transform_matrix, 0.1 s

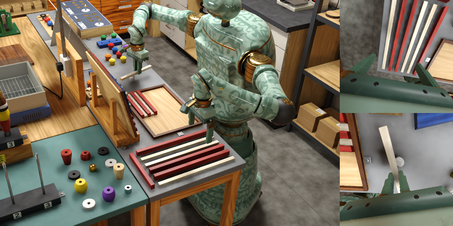R 392 -287 58, 0 0 -100, 29 -96 0, 15. L 439 371 157, -2 -1 -100, 1 -100 1, 110. Base. Camera 1143 1408 1101, -40 -72 -57, -88 47 3
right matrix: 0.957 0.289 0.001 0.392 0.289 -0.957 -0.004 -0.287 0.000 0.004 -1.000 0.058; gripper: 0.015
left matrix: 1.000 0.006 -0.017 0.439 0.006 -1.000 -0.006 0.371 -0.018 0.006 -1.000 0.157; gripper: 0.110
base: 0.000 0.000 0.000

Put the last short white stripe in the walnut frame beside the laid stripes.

right matrix: 0.896 0.444 -0.005 0.395 0.444 -0.896 0.003 -0.261 -0.003 -0.005 -1.000 0.058; gripper: 0.000
left matrix: 1.000 0.006 -0.017 0.439 0.006 -1.000 -0.007 0.372 -0.017 0.007 -1.000 0.157
